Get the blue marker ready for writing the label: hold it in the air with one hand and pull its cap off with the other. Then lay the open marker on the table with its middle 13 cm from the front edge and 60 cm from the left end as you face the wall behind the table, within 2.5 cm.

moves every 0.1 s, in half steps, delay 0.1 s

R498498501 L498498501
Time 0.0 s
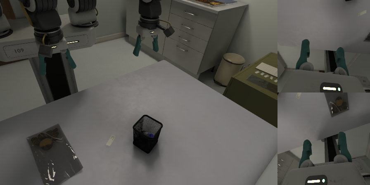C540 R445579363500600500414500449072e389487401 L514578396500600500414500449072e463487442

L498500494497502499500
L499506483495504498500
L501514461490506496500
L501524436482510493460
L502534414474516489460
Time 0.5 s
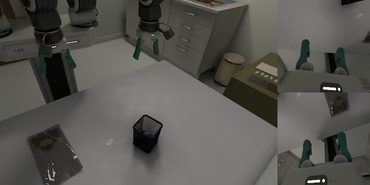C540 R445579363500600500414500449072e389487401 L514581389502600493412499453058e464489439

L504540398469518489470
L505542389469520487500
L505542389466520486500
L505542389466520486500
L505542389464520487500
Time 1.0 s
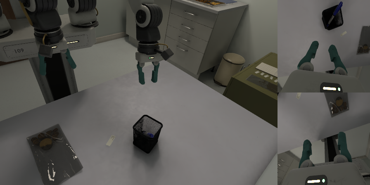C540 R445579363500600500414500449072e389487401 L516592362508594467405498469028e473497430

L504542392467518488500
L504540398469518487500
L504538413474514489500
L503534436482510493500
L502524460490504496500
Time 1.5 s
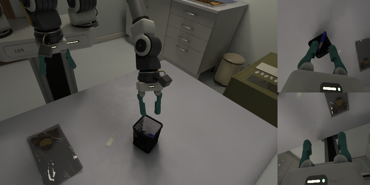C540 R445579363500600500414500449072e389487401 L518604337510583445401500483028e484511422

L500516478
L499506492
L497502499
hold
hold
hold
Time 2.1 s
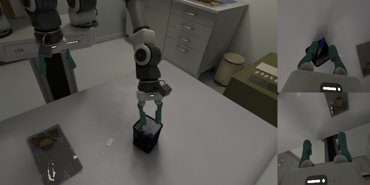C540 R445579363500600500414500449072e389487401 L518605335510582444401501483028e485515420

hold
L496496502
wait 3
L499504498
L499510494
L501522487
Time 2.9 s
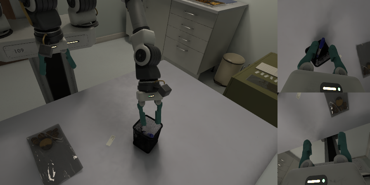C540 R445579363500600500414500449072e389487401 L518607334510582444401501483028e485515420

L502528480
L504532479500502500500
L503528481
L501518487
L499508494
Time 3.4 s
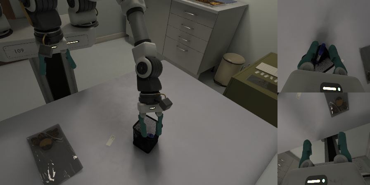C540 R445579363500600500414500449072e389487401 L519614329509582444401501484028e486523415

L499504498
L498500501
hold
L498496501498500501472
hold
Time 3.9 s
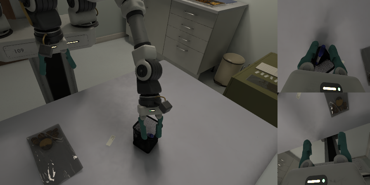C540 R445579363500600500414500449072e389487401 L519614329509582443401500484028e486524415

hold
hold
hold
hold
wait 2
L497490499
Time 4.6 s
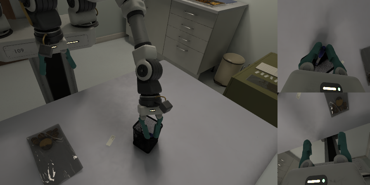C540 R445579363500600500414500449072e389487401 L519614329509582443401500484011e487524415

L498478496
L499452494
L499428494
R499500503500498496500 L498404496
R500504504502496490460 L497392499
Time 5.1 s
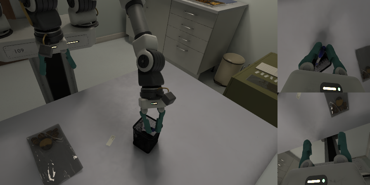C540 R445580363502600500414501449072e389487401 L519598327509582443401500484011e483517417

R505510507506492482500 L487402505503498503500
R508514508508488477500 L474426515507494510500
R510516509510486472500 L455464532510490519500
R511516511511486469500 L437496546512488528500
R511516511511486469500 L427518553514486533500
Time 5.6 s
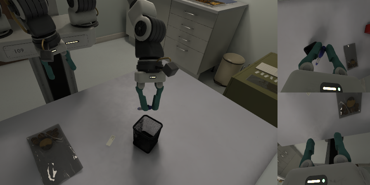C540 R448584365522597509423524441032e386487399 L509587334501586449404488477011e477505422

R510516509510486467500 L422524557517484534500
R510518509510486467500 L419528561518484536500
R508516509510486467500 L419528561517484534500
R509516511510484467500 L419528561518484536500
R512516512510486467500 L420526558518484536500
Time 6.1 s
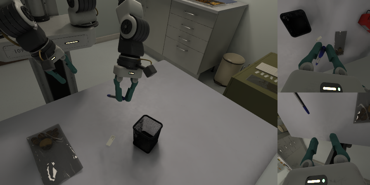C540 R451588367544587521439546435032e384488393 L492593348484590459414467462011e474499427

R512516512509486470500 L422524557517484534500
R511518511510486472500 L428524555516486532500
R514520512508488477500 L442518542511490526500
R516522513504494483500 L461512530508492518500
R515518511 L478506516
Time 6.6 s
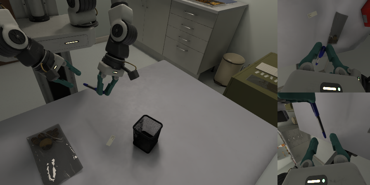C540 R455594370559574531458562434032e385493382 L476598359466588467429453448011e474497429

R510512509501498497500
R504506505
hold
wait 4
R497496503
hold
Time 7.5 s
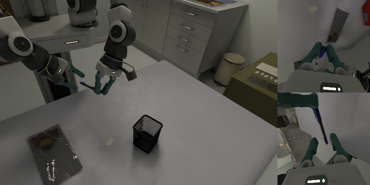C540 R456595370559574532458562434032e386494381 L476598359465588467429452448011e474497430

hold
hold
R503504503
R509508507
R515518511
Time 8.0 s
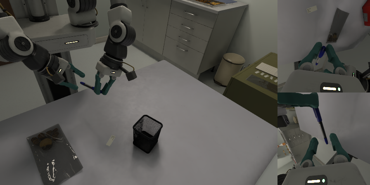C540 R457596371559574532458562434032e386495380 L476598359466588467429452448011e474497430

R522524515499500498500
R523526514
R523524512
R515518511
R508510508
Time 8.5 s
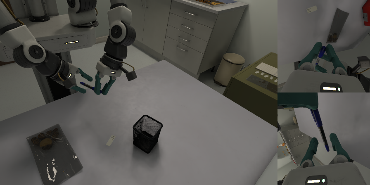C540 R463603374560573532459563434032e390500376 L476598359465588467429452448011e474497430

hold
hold
hold
R498498501500500500468
hold
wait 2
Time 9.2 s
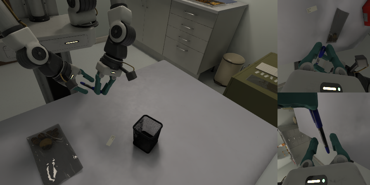C540 R463603374560574532459562434011e391500375 L476598359465588467429452448011e474497430

hold
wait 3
L500498500
L503496497
L511494489
L520490481
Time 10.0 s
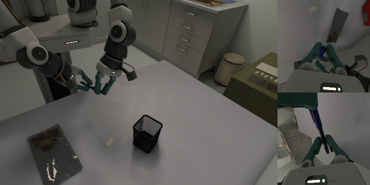C540 R463603374560574532459563434008e391500375 L477598358466588467429452447011e474498429

L529486472
L535484465500500500500
L531486470
L521490478
L509494490
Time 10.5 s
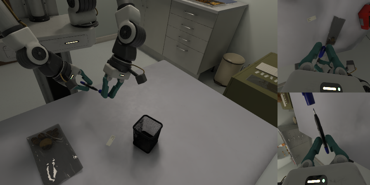C540 R463603374560574532459562434008e391500376 L484595352465588467430452447011e476502425

hold
hold
R499504503497502503500 L502504506502500499500
R498512505495502509500 L507514510506500498500
R493524509494502516500 L513528521511498495500
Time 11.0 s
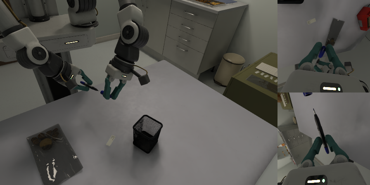C540 R463604374559575531457561433008e392500376 L485596351466588468429453447011e476502425

R489534511490502522500 L519542529516496491500
R487544516487502530500 L526554537521496489500
R486550519484504535500 L531564541525496487500
R486554519483504538500 L535568546525496487500
R486554517483506538500 L533568547525494487500
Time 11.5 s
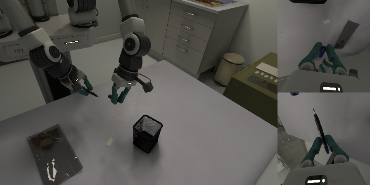C540 R460614378540589522444543430008e403502384 L491609359473595482428468438011e477508419

R484556520484506539500 L533570547527494486500
R484554520483504538500 L533568547527496486500
R484554518483504538500 L532568545527496486500
R485552515484504533500 L530566539523496488500
R488550512486502528500 L522560532519496488500
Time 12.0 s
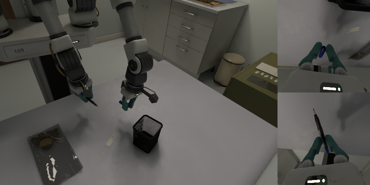C540 R457630382507599507431510428008e420511403 L501628371484599505429493430011e477518411

R489546509489502520500 L517554523514498492500
R492538506494502511500 L508542514
R495528504 L501530506
R497518503 L499516503499498498500
R498508501 L498508501
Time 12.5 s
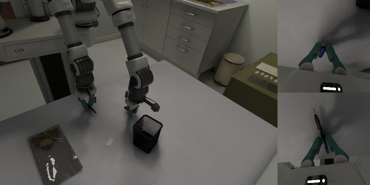C540 R456639383497600502430499429008e426519408 L503638375488599511429499429011e478526407

hold
hold
hold
R498498501500500500511 L496496502500500500514
hold
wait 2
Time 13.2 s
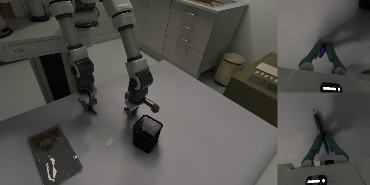C540 R456639383497600502430500429009e426520408 L503639375488599511430500429022e478526407

hold
hold
R498494501 L498494501
R496488502 L498486501
R496470502500500500540 L498468501500500500540
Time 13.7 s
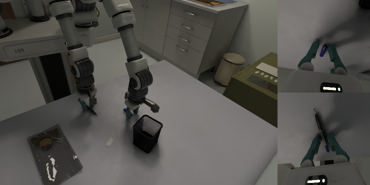C540 R456639383498600502430500429020e426519408 L503638375488599511430500429025e478526408

R498446501500500500540e482464519 L498444501500500500540
R498424501500500500540e473452524 L497424499500500500540
R498412501500500500540 L498412501502500499540
R498420501500500500536 L498420501502500499540
R498442501 L498442501500500500519
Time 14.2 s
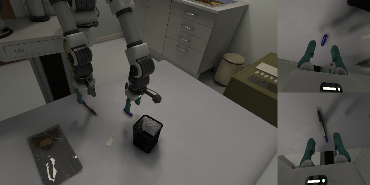C540 R456623384498600502430500429061e419507413 L504622375488599511430500429064e474513412

R497468499 L497468499
R497486499 L497486499
hold
hold
hold
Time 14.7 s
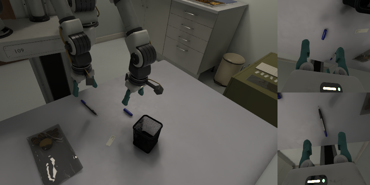C540 R456617383498600502430500429072e417505414 L503617375488599511430500429072e473511413

hold
hold
hold
hold
hold
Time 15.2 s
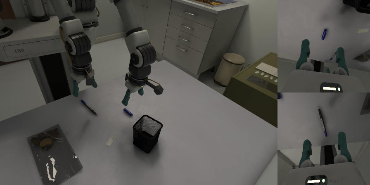C540 R456617383498600502430500429072e417505414 L503617375488599511430500429072e474511413

hold
hold
hold
hold
hold
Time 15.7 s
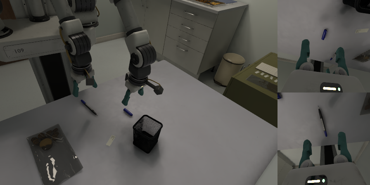C540 R456617383498600502430500429072e417505414 L503617375488599511430500429072e474511413

done
